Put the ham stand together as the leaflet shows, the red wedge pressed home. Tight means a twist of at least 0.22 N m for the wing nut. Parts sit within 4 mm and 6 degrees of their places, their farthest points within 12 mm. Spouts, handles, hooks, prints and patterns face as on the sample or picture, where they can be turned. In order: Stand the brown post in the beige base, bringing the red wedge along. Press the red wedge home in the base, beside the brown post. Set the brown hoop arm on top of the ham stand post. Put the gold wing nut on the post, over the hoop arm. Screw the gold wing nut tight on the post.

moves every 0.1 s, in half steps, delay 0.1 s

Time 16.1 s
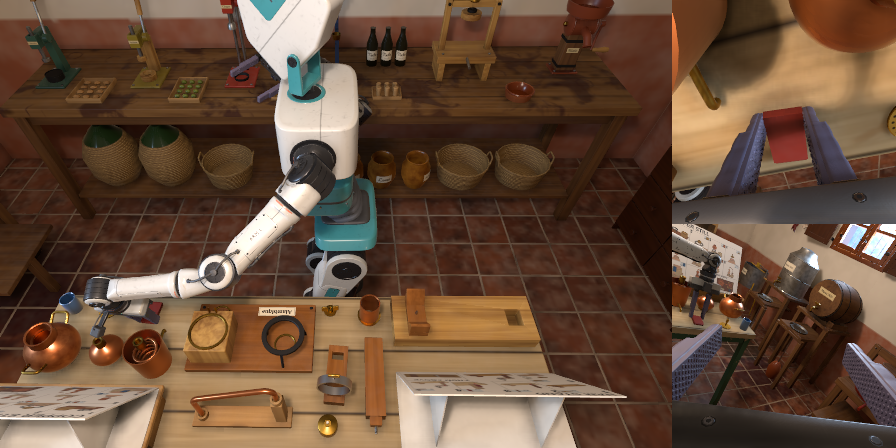C548 R423686574432507427430466563128e523725594 L360777403503597525401500510039e432702393

L500496500500498500490
L500480500500498500490
L500462500501498498500
L502446507505490497500
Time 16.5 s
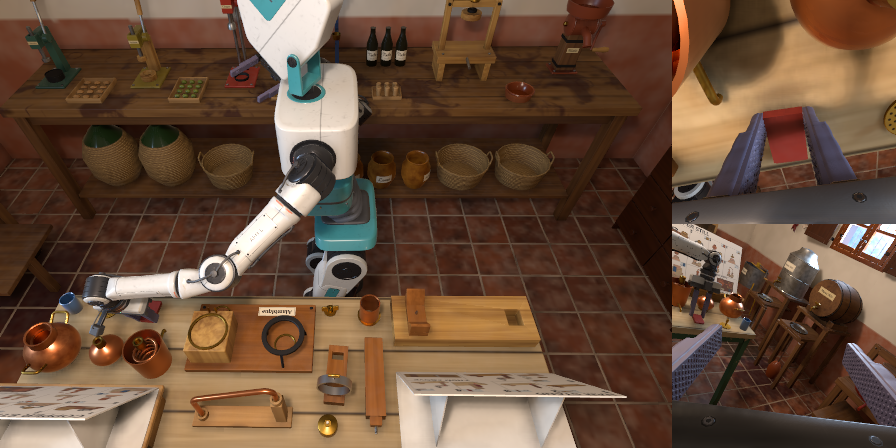C548 R423686574432507427430466563128e523725594 L360774403503597525400501509039e433702393

L506436515508480494500
L511434527509474492500
L515438541512472492500
L518446552514470493500
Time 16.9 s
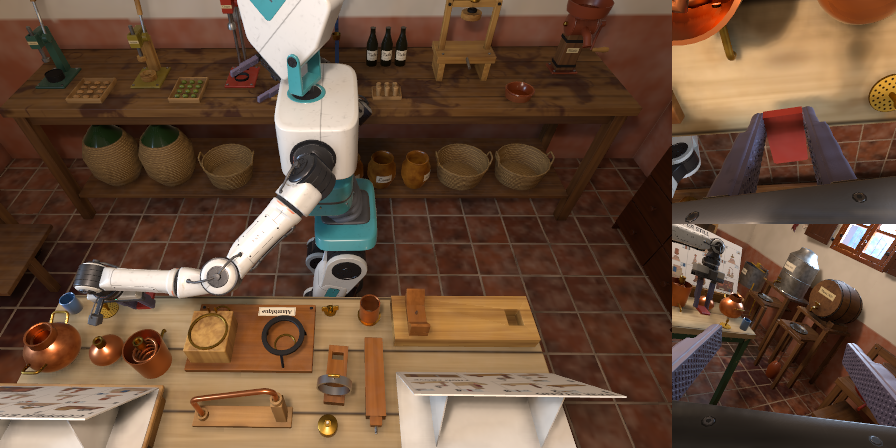C548 R423686574432507427430466563128e523725594 L362760408502595531400505493039e435700389

L522452561514470493500e523518488
L524460568515472489500
L523468572516472487500
L523476575514472486500
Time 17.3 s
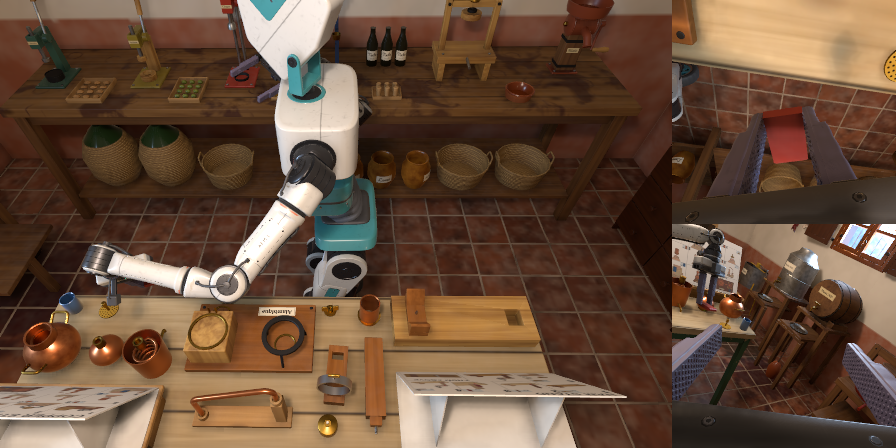C548 R423685574432507427430466563128e523725594 L367750422500591541405513472039e439703386

L525480576513472485500
L526482577513472482500
L526486580511474481500
L528488584511474481500e501528524
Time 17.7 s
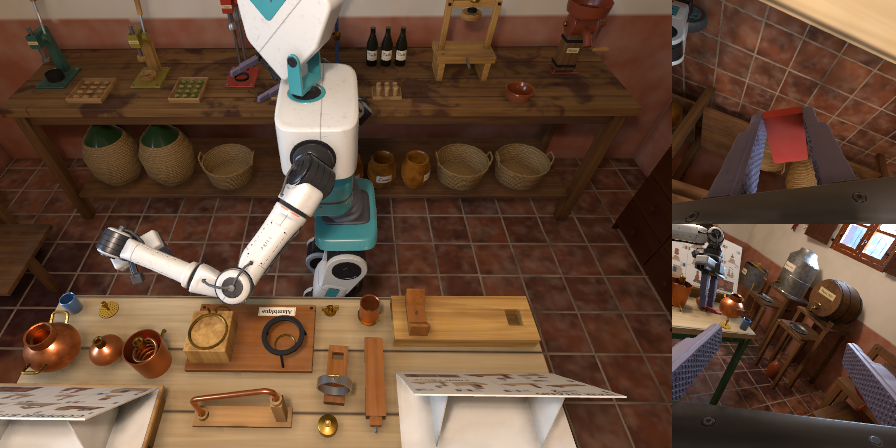C548 R423685574432507427430466563128e523725594 L372746439501587550415527454039e442707387

L530490588510474479500
L530490588510474479500
L530494588510476479500
L525494582509478484500
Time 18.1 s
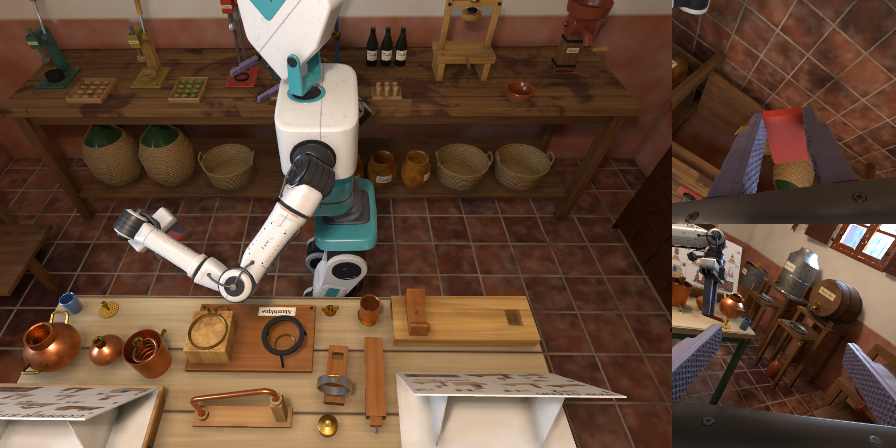C548 R423686574432507427430466563128e523725594 L379743458504583556431543441039e442712392

L521494571508480488500
L517496554506484490500
L513498540504488493500
L507500522503494497500
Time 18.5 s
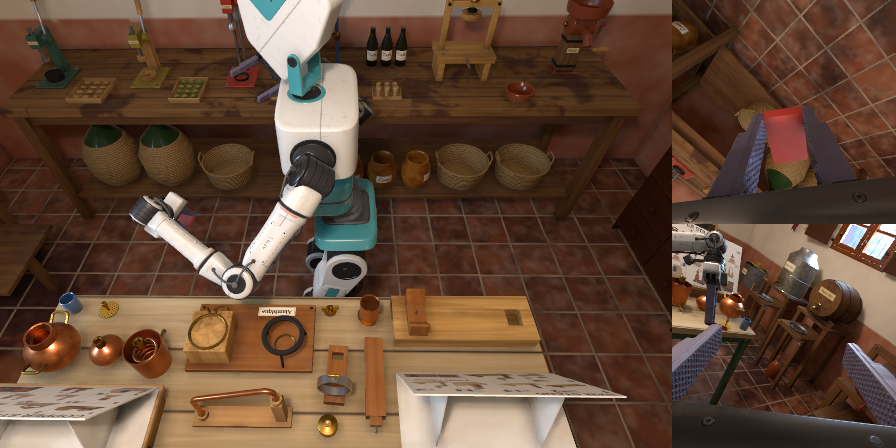C548 R423685574432507427430466563128e523725594 L383742473503580560445552435039e442717397

hold
hold
hold
hold
B496500504
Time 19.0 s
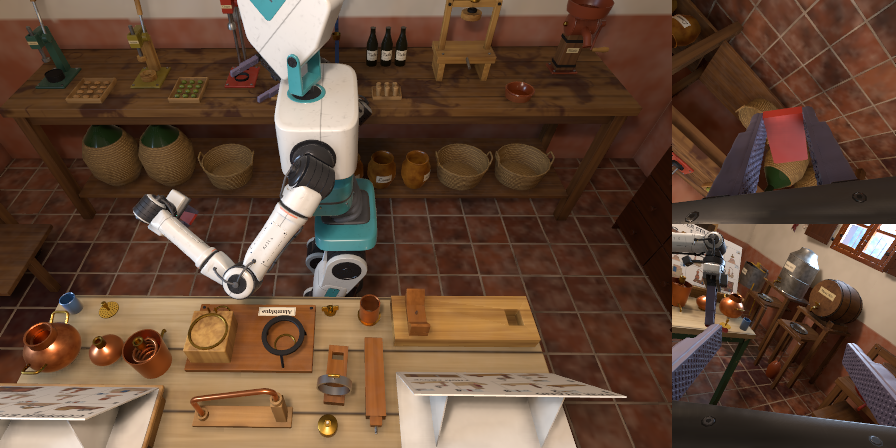C548 R423686574432507427430466563128e523725594 L384742475503579561446553435039e442718398

B489500510
B481500517
B473499524
L501498498 B466499531
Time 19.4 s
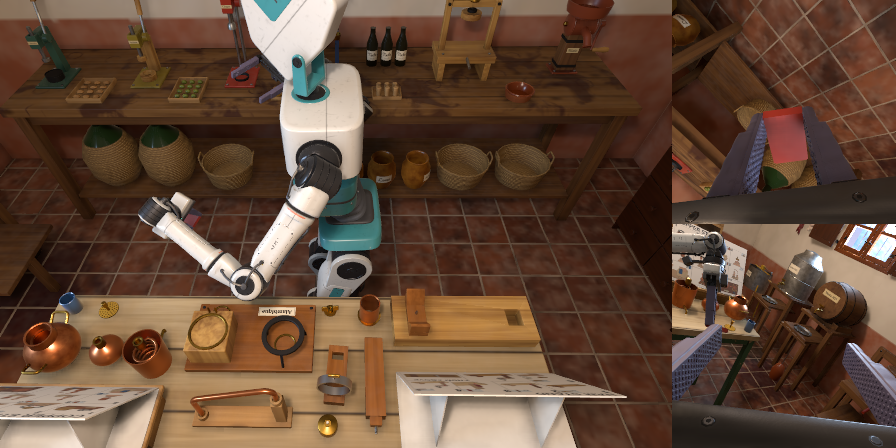C548 R425686572434507425428466561128e524725595 L389742471501579561448553433039e449718397

R501500498 B460499537
B454498543
B448498548
B443497552
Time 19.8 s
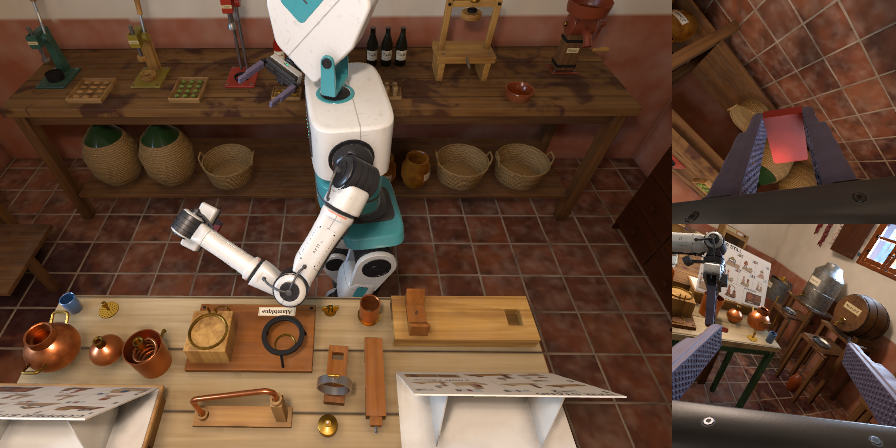C548 R434686564443507418422466552128e530725598 L410742459494579561456553428039e478718392

L501500498 B439497556
B436496559
R500500500 B434496562
B432496563
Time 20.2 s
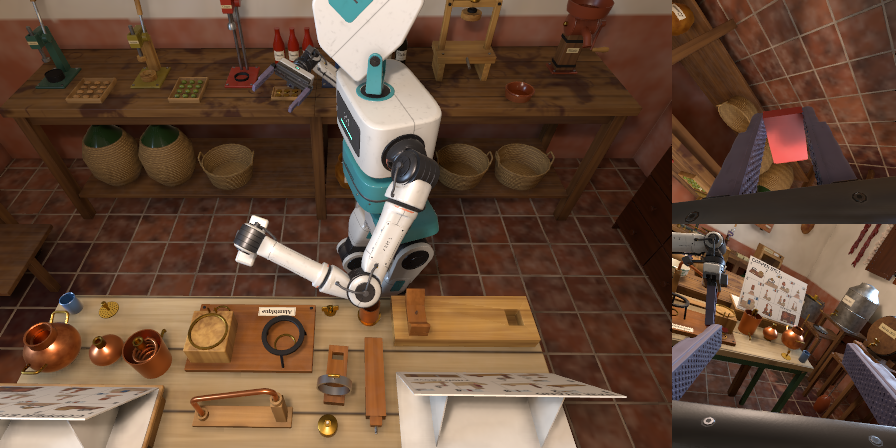C548 R451686554458507410414466538128e539725603 L445742446484579559469553421039e524718392

B431496564
B431496564
B432496563
R499500502 B433496561
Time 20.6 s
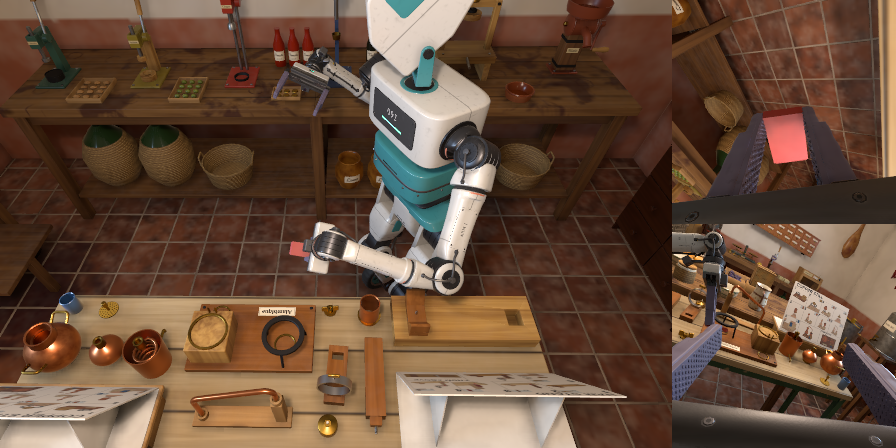C548 R471686545476507403408466520128e548725612 L486742439472579555485553416039e575718402

B436496559
B440497556
B444497552
B449498547
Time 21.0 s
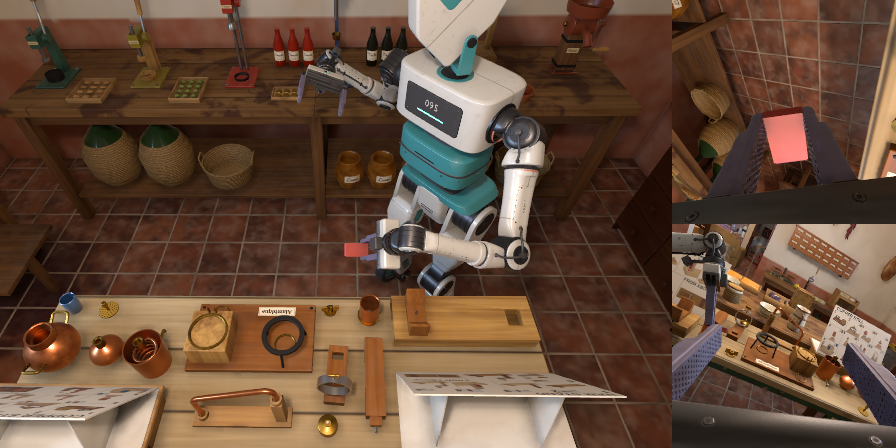C548 R491685542495507400406466503128e554725621 L526742440462579549501553415039e619718420

L499500502 B454498542
B461499537
B468499530
B475499523
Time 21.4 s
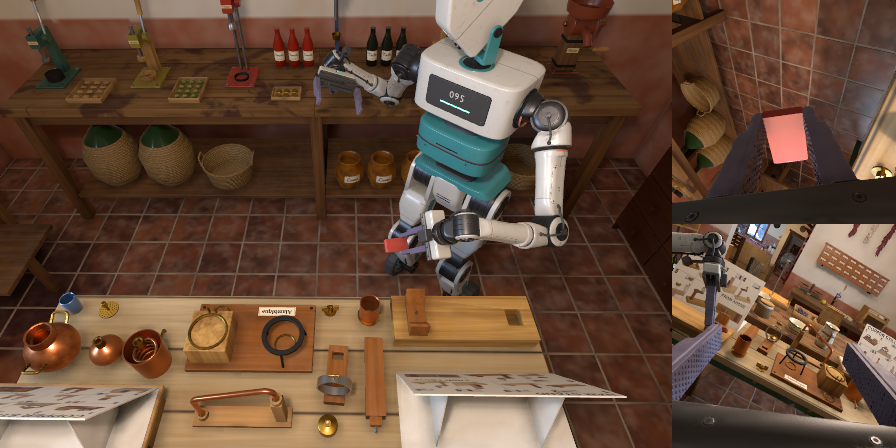C548 R506685542508507401407466490128e557725629 L554742446456579543512553416039e649718438

R499500502 B482500517
L497500500 B489500510
B496500505
R497502500 B503500507
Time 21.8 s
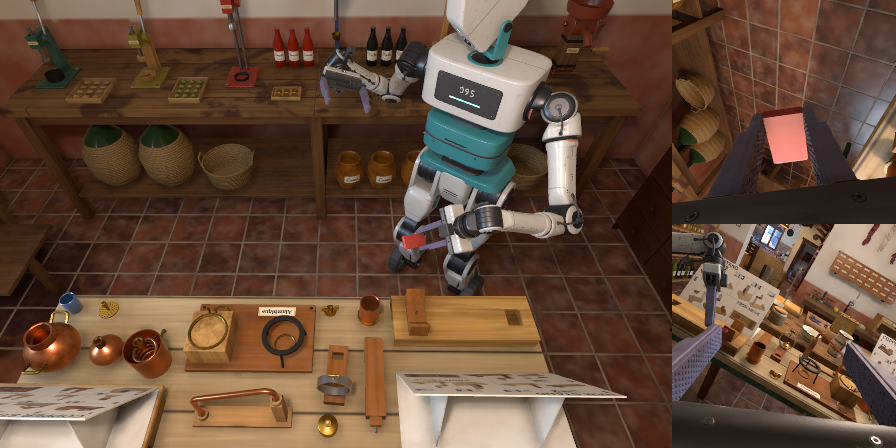C548 R512685542513507401407466485128e559725632 L565742449454579541517553417039e661718446

B507500515
B511501526
R500500497 B514501536
R501500496 L501500498 B518501545
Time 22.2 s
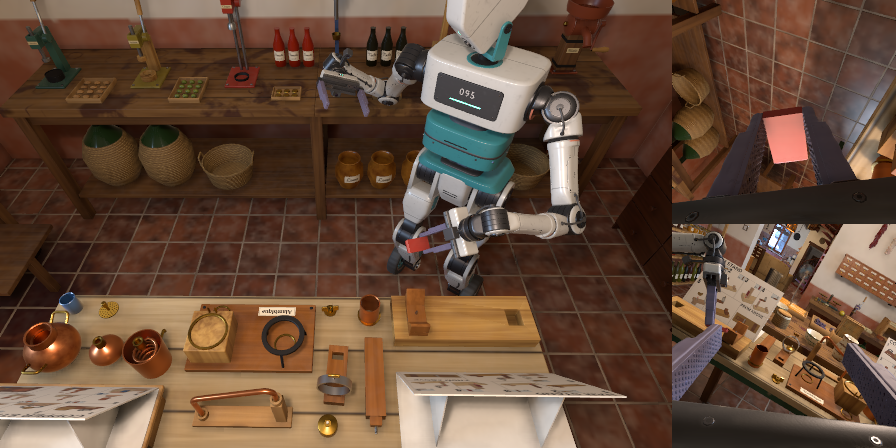C548 R510686535518507402408466481128e554725627 L568742445452579538521553417039e664718446

B521501553
B524501561
B526501567
L501500498 B528502571
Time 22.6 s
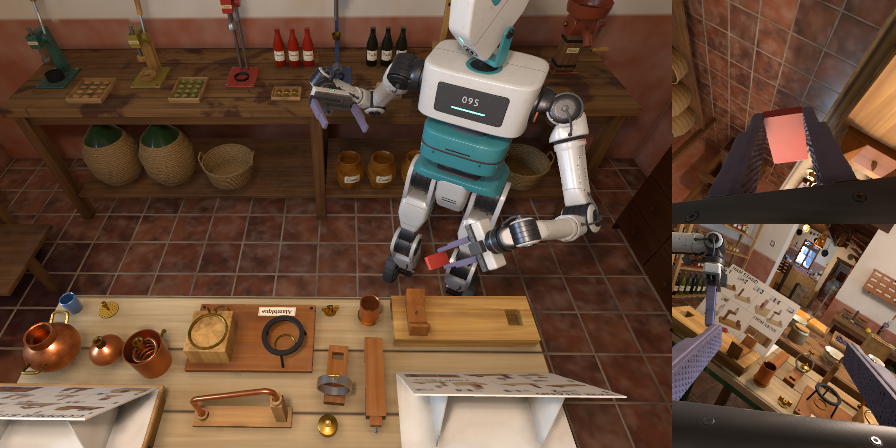C548 R510686510534507406412466466128e537725607 L581742430447579530534553422039e675718447

Le496506505 B530502574
R501500498 B531502576
B531502577
L502500501 B530503577
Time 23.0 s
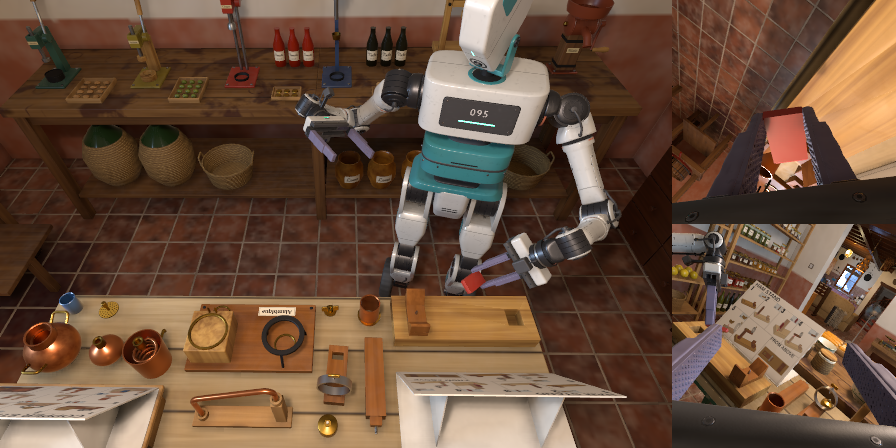C548 R515686474554507416422466447128e519725575 L603742412441579517551553432039e690718451

B530503576
B529502573
R500500500500500500500 B527501568
B525501562
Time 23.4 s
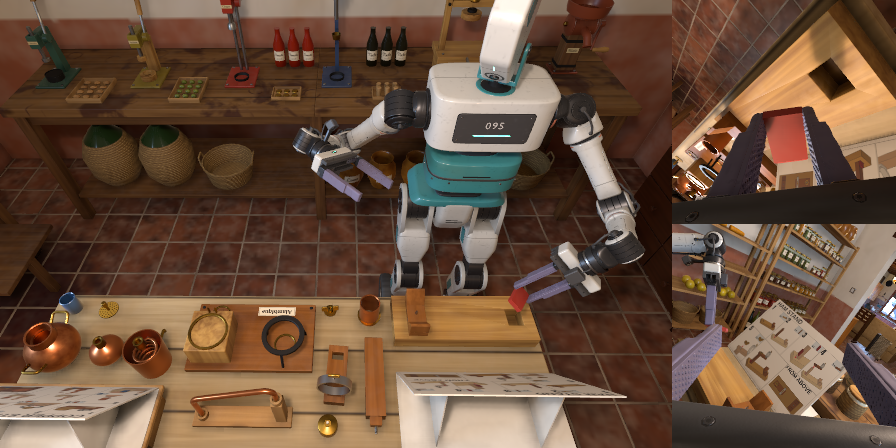C548 R530686440572507431437466430128e510725539 L629742401439579503565553446039e705718459

L500500500 B522501556
B519501549
L497500500 B516501540
R497500503 B512501530
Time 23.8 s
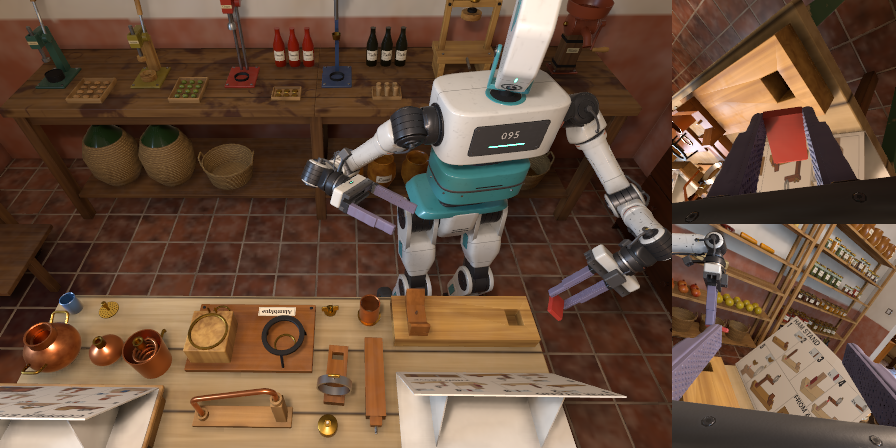C548 R545686417584507446451466420128e508725511 L650742396439579492574553458039e714718467

B508500521
B504500511
R497500500
hold
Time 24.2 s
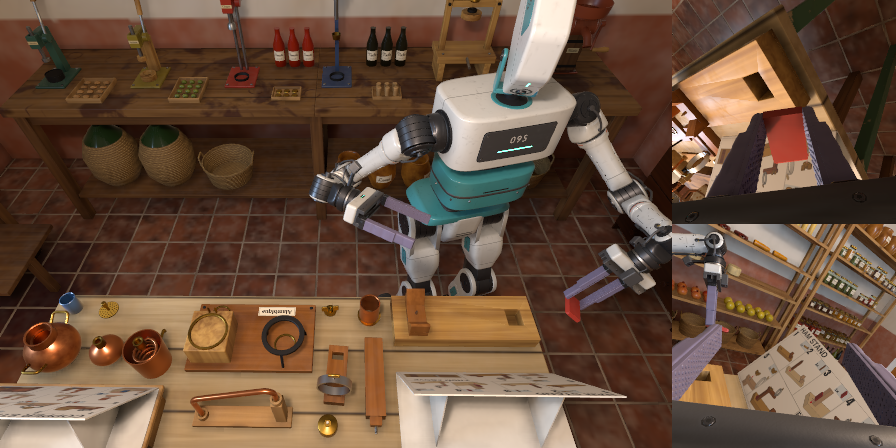C548 R552686409587507452456466417128e509725501 L659742395440579488577553463039e718718470

L498500499
L498500499
hold
hold
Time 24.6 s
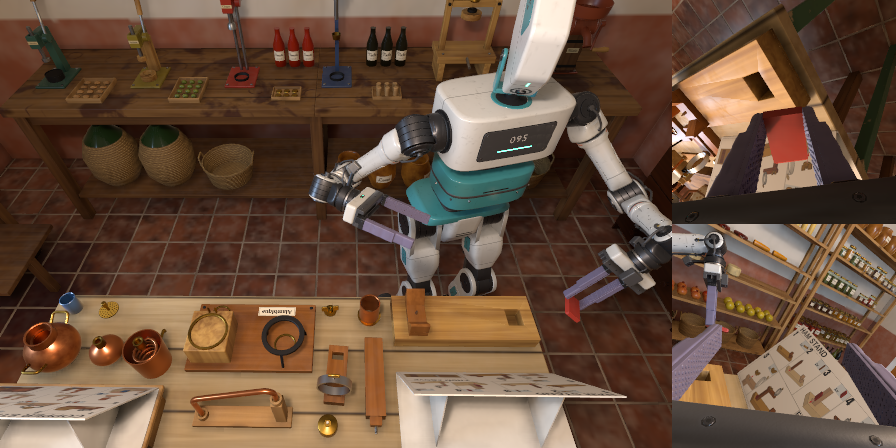C548 R552686409587507451456466417128e509725501 L658742395440579488577553463039e718718470

R497516485506504502460
R496534465512508505460
R493548449518510507460
R491560440523514509500
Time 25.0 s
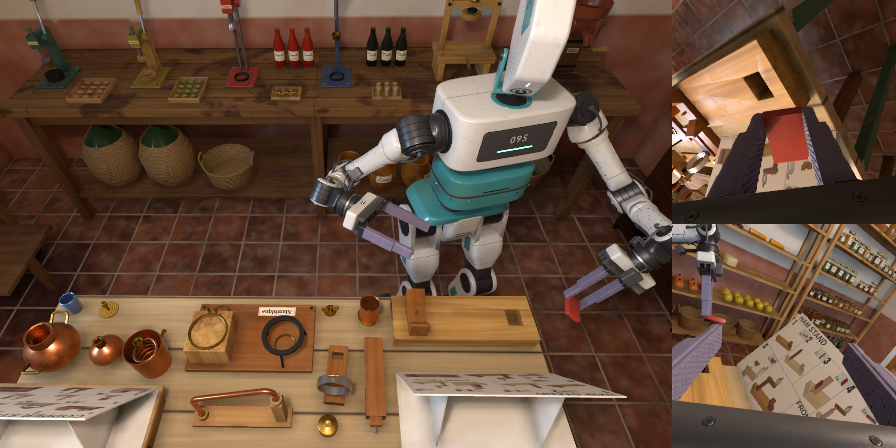C548 R551691404585512449454470416128e508724500 L658742395440579488577553463039e718718470

R490568434528516510500
R490572431529518512460
R490572431531518510474
R490570431532516509500
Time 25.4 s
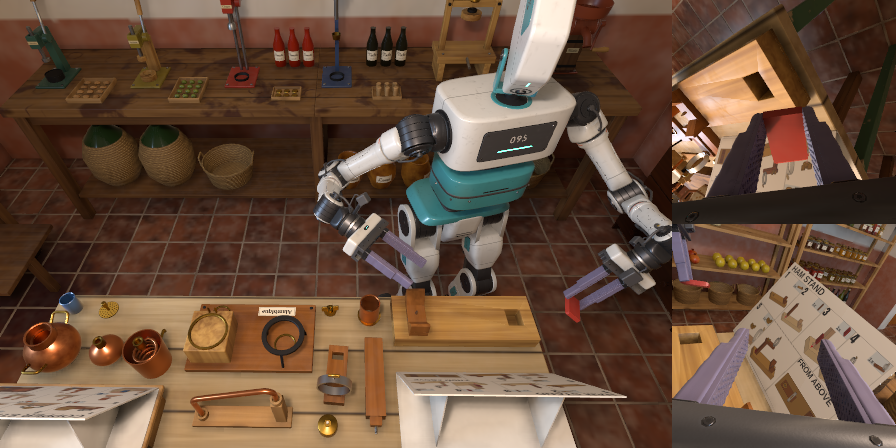C548 R549706389577530444446484417066e500719496 L658742395440579488577553463039e718718470

R489570433533514507500
R488568434533514507500
R486564439532516506500
R488560443532516506500
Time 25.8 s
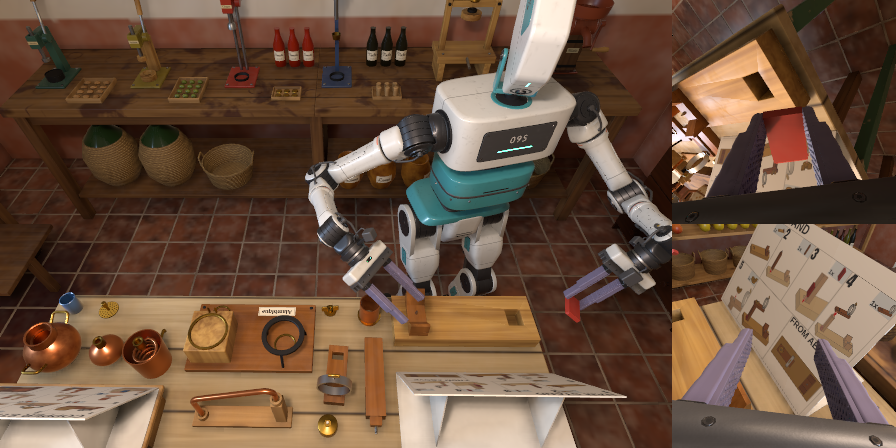C548 R547721374570548446438502421066e491711484 L658742395440579488577553463039e718718470

R487558447532516506500
R485554453532516506500
R484546460530518507500
R482540466531518510500
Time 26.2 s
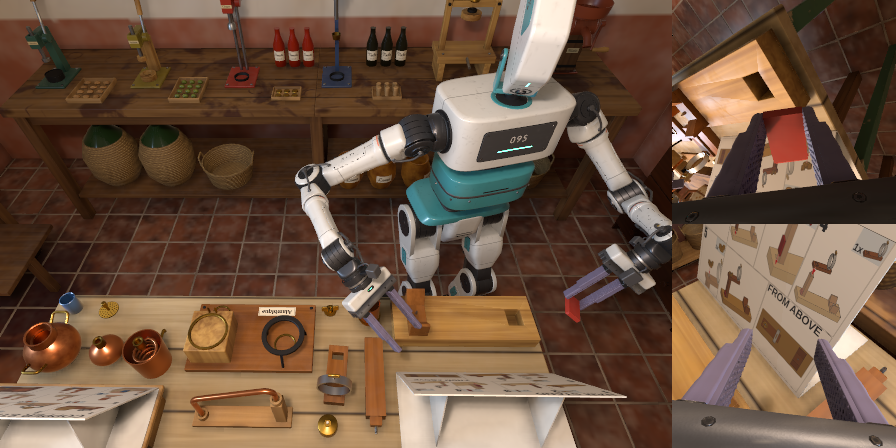C548 R544734363562563453429517431066e485701470 L658742395440579488577553463039e718718470

R481534473529518509500
R478530479528520510500
R476528485527520512500
R475524489527520512500
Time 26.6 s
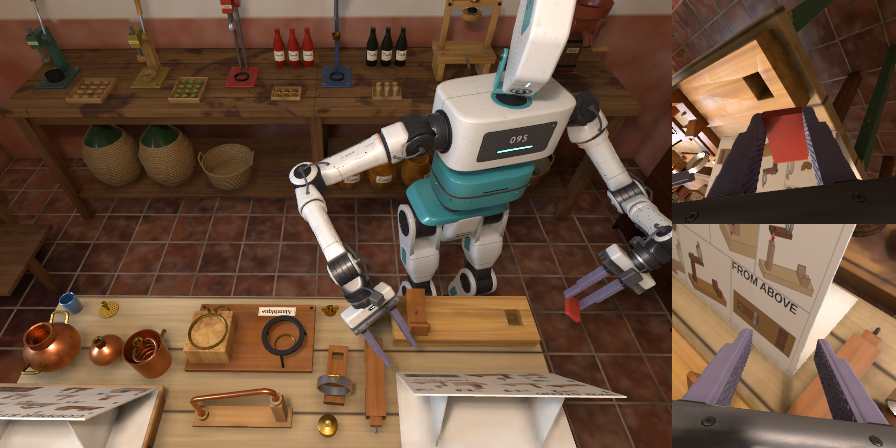C548 R540742358550577460419525447066e482688457 L658742395440579488577553463039e718718470

R478522492529520512500
R480520493528518513500
R481516494527514515500
R480516496528514516500
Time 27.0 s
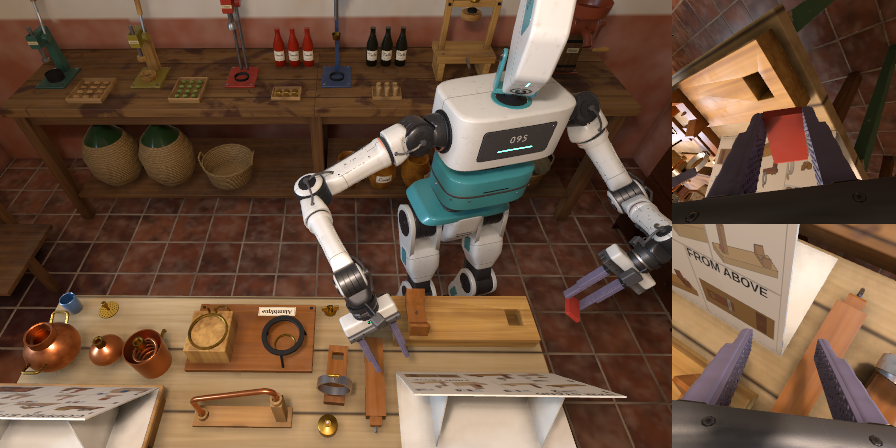C548 R535746356537589472410526465066e486690448 L658742395440579488577553463039e718718470

R480516499529514519500
R482516500529512519500
R482516500526512519500
R484516500526512519500
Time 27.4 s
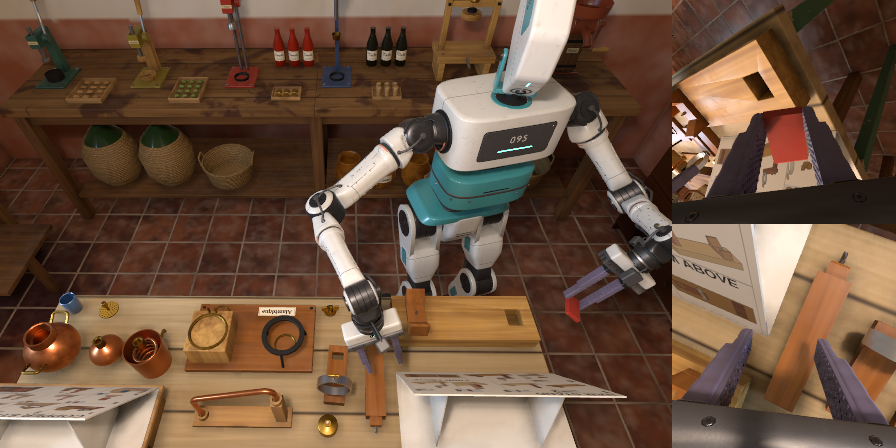C548 R530750356522597490404520480066e494694436 L658742395440579488577553463039e718718470

R485516503529512519500
R486518504529512519500
R489522507527514518500
R492526509525514516500
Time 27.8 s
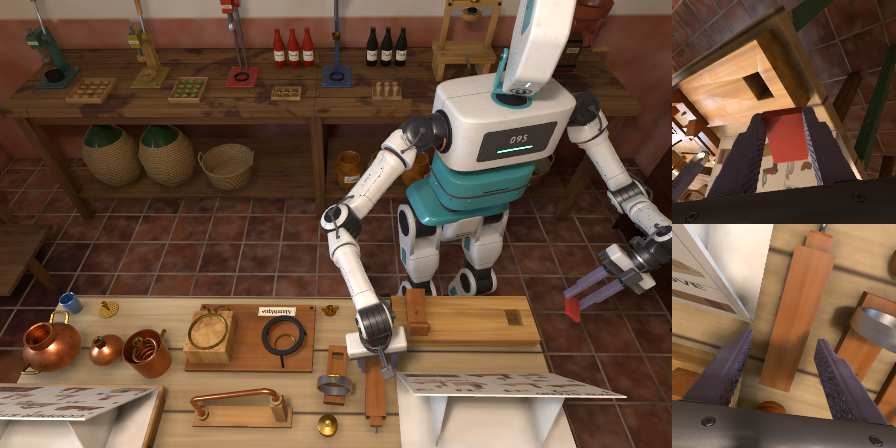C548 R527754356508599510401509493066e505695424 L658742395440579488577553463039e718718470

R495536512522512514500
R498546512518510510500
R498548512510506506500
R499542507
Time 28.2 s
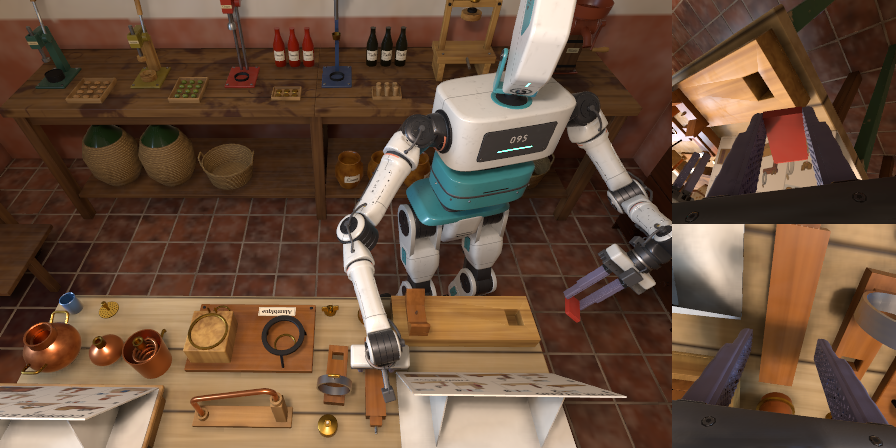C548 R526762359501597526400500502066e515696416 L658742395440579488577553463039e718718470

R499524504
hold
R500500500
hold
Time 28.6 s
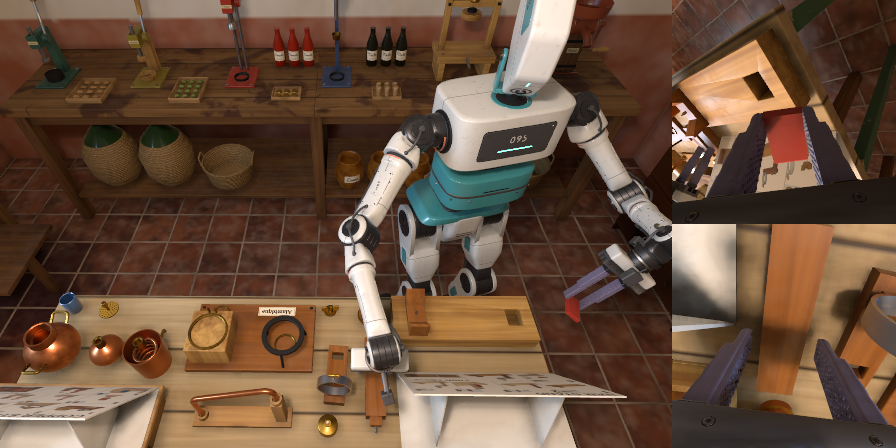C548 R526767360500597526400500502066e516698417 L658742395440579488577553463039e718718470

R500504500
R499514502
R500526503500502500500
R502532504
R500534506
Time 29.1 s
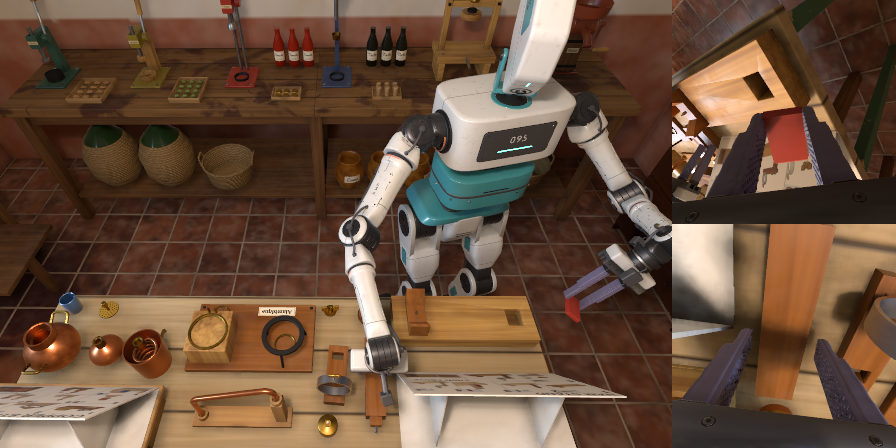C548 R526770360501597526400500503066e516699417 L658742395440579488577553463039e718718470

R500530506
R502522504
R502512501
hold
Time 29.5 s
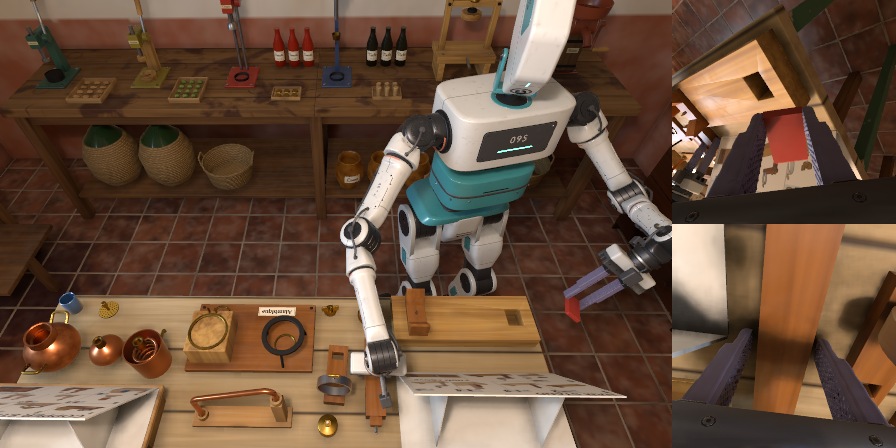C548 R526776361501597526400500503066e517701418 L658742395440579488577553463039e718718470

hold
hold
R500500500501500498460
R500500500501500498460
R500498500500500500460
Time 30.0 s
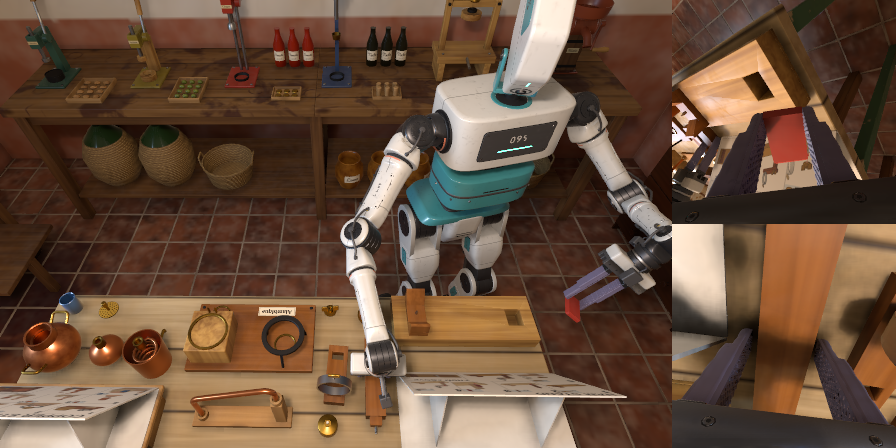C548 R526777361501596526400500503066e517701418 L658742395440579488577553463039e718718470

hold
R498500499500500500460
R500500500500500500490
R500490500498500499490
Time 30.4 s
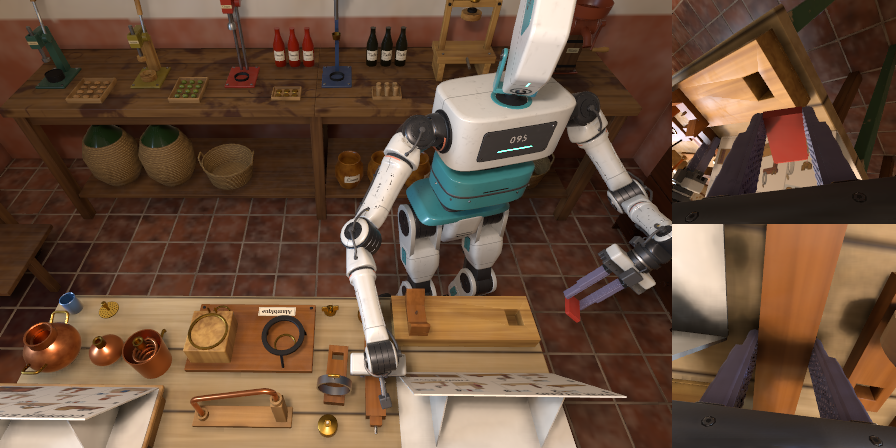C548 R526777361501596526400500503050e517701418 L658742395440579488577553463039e718718470

R500470500498500499490
R499444502495498496500
R497424503489494491500
R495416509485492484500
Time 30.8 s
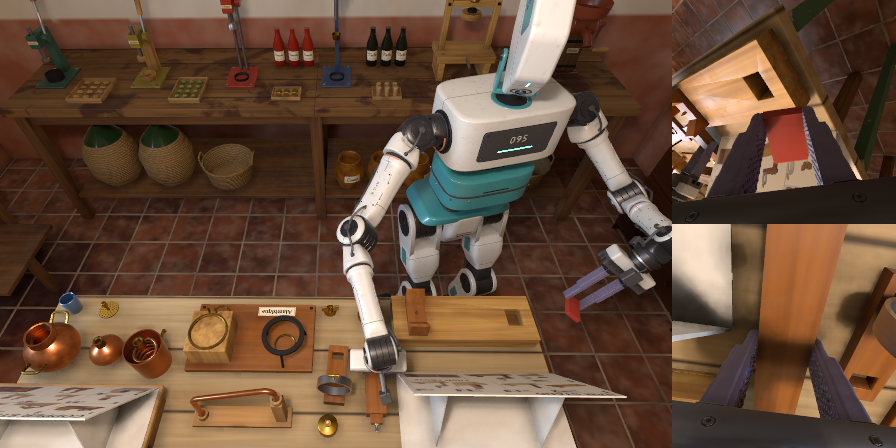C548 R526770361502597524400502503050e513699419 L658742395440579488577553463039e718718470

R496416517480492478500e429482555
R499420520477492475500
R505424522475492476500
R516428521475490476500 L500500500
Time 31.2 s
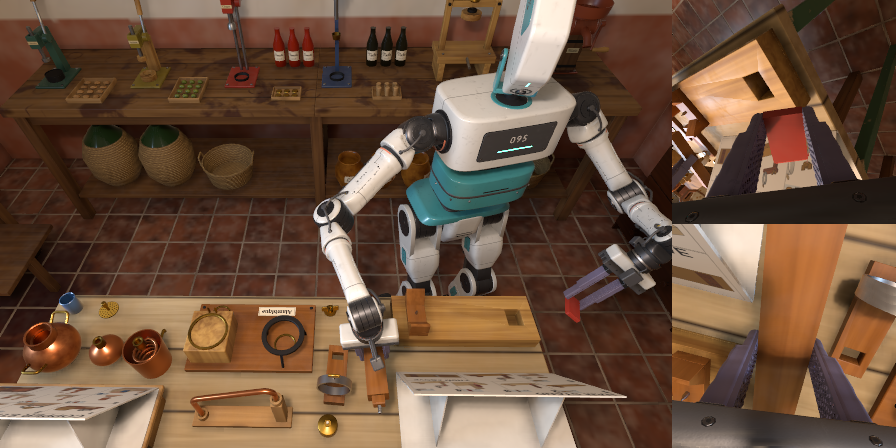C548 R525752365515598509401516495050e498695431 L658742395440579488576553463039e718718470

R527434520475486476500
R540440518476484479500
R548444517476482479500
R560448516477480481500
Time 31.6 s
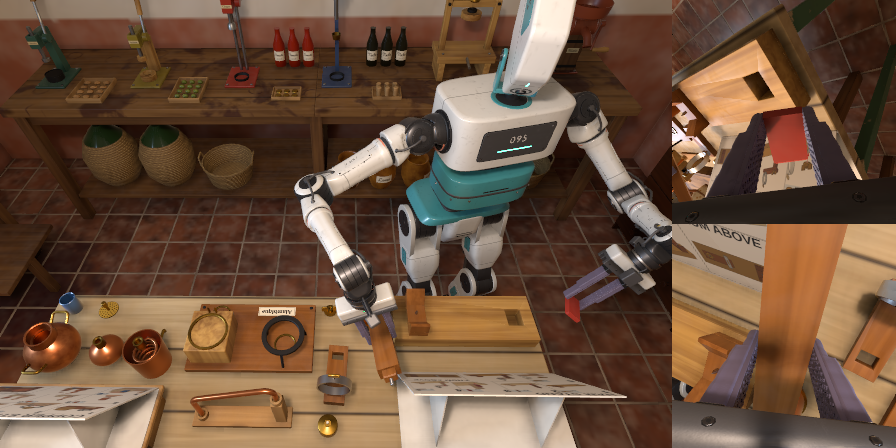C548 R531738369531595493406529481050e486686445 L658742395440579488577553463039e718718470

R568452516480478480500
R575458514480476480500e490482518
R579462515479476482500
R582466515479476482500
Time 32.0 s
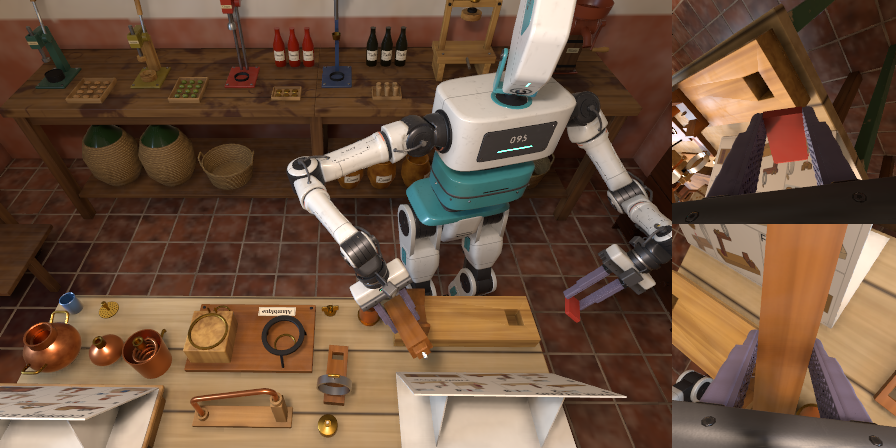C548 R546727373547587484416537460050e482678451 L658742395440579488577553463039e718718470

R586468513480474483500
R591472514481474482500
R591476514481474482500
R591478517481474482500
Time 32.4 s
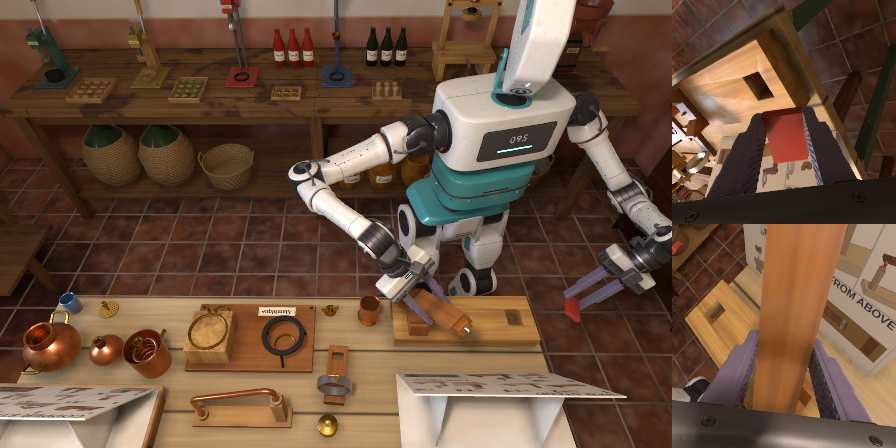C548 R565721376561577482431539439050e483683450 L658742395440579488577553463039e718718470

R592480518481476482500
R592486518481476482500
R593492521480476480500
R590496521480476480500
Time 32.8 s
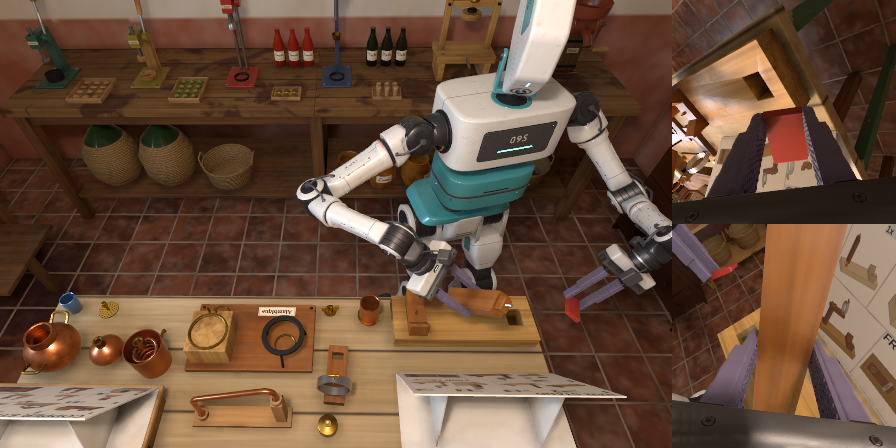C548 R585717380574566485450537422050e489694445 L658742395440579488577553463039e718718470

R587500524480476480500
R585506527477478481500
R582514530477480481500
R576522531477482481500
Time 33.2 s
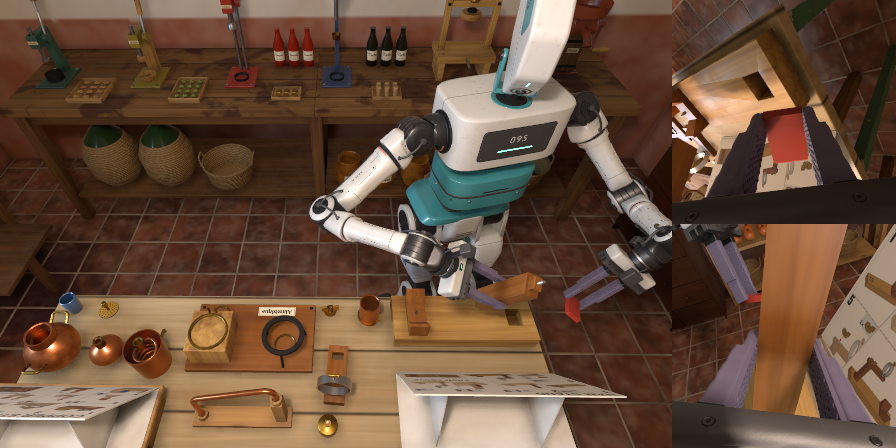C548 R605717385585552489471529409050e497706442 L658742395440579488577553463039e718718470

R571530531477482481500
R565536532476484479500e544562529
R559544532476484479500
R545548528477486483500
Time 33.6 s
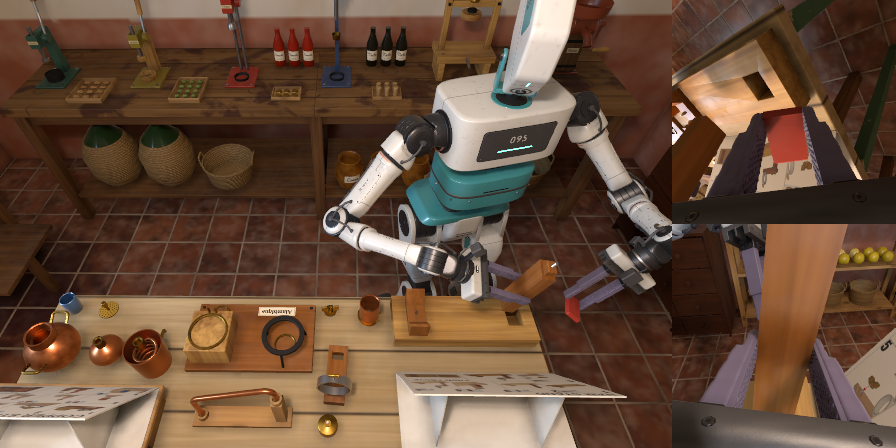C548 R622724392593537493487514402050e506719446 L658742395440579488577553463039e718718470

R530552520482488487500
R517552511488490490500
R506544505
R500530500497498500500
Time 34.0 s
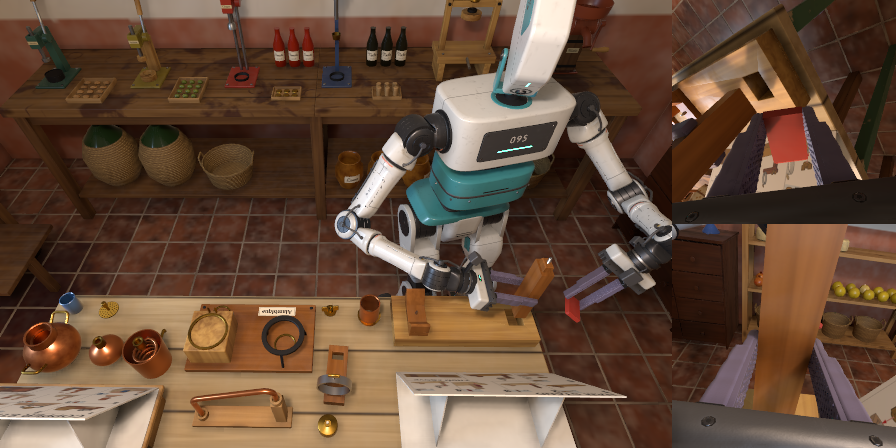C548 R629735397597525498498501400050e514728453 L658742395440579488577553463039e718718470

R500512500
hold
hold
hold
